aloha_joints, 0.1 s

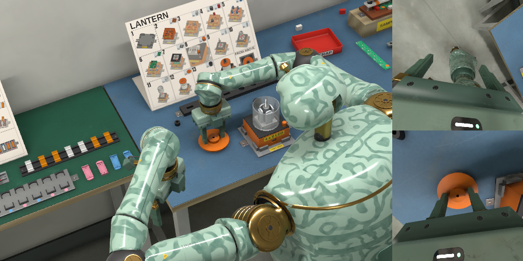R joints 99 17 -90 79 -128 106 48, 574 -64 25, -1 0 -100, -33 -94 0, 48. L joints 150 74 -105 135 163 -126 126, 350 299 217, 0 0 -100, 32 -95 0, 110. Torso joints 203. Base. Camera -483 887 1471, 54 -46 -71, -69 -72 -7
[2.618, 1.292, -1.840, 2.353, 2.853, -2.206, 2.192, 1.00, 1.726, 0.298, -1.572, 1.387, -2.240, 1.849, 0.840, 0.44, 0.203, 0.000, 0.000, 0.000]

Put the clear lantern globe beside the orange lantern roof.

[2.618, 1.293, -1.840, 2.353, 2.853, -2.206, 2.192, 1.00, 1.762, 0.302, -1.567, 1.398, -2.225, 1.880, 0.832, 0.44, 0.203, 0.000, 0.000, 0.000]
